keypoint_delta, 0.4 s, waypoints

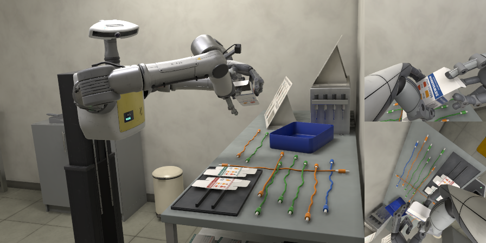R 174 167 1342, 42 10 90, 5 99 -13, 62, tips 15 28 134, 25 64 135, 5 150 123, -11 65 131. L 212 208 1395, 0 87 -50, -96 13 24, 63, tips 12 -11 134, 26 -89 136, 7 -90 135, -11 -46 60. Base. Camera 563, -1 21 98, 100 7 0

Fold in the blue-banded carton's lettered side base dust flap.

R523503503499505501499496502t500500500i500500500m500500500 L500500499514498497485502505t497483498i499508499m499510499r500501501 B500500500
